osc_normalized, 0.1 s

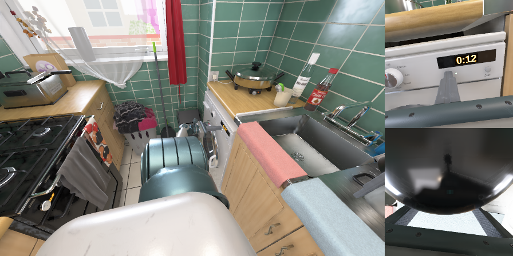R 601 86 978, 0 0 -100, 0 -100 0, 128. L 429 780 761, 99 0 -10, 0 -100 0, 0. Camera 71 86 1390, 17 75 -64, 98 -22 0

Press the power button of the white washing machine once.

[0.004, -0.003, -0.001, 0.000, 0.000, 0.000, -1.00, -0.060, 0.001, 0.002, 0.000, 0.000, 0.000, 0.99]
